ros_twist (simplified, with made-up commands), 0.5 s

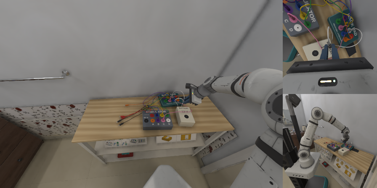R 520 320 166, 5 40 -91, 83 50 26, 11. Base. Head 46 43. Camera -19 210 663, 51 53 -68, 72 -69 0

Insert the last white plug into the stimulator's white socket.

twist: {linear: {x: -0.199, y: 0.014, z: -0.035}, angular: {x: 0.41, y: 0.45, z: -0.40}}
gripper: {position: 0.000}
cmd_vel: {linear: {x: 0.000, y: 0.000}, angular: {z: 0.000}}
head: {pan: 0.00, tilt: 0.00}
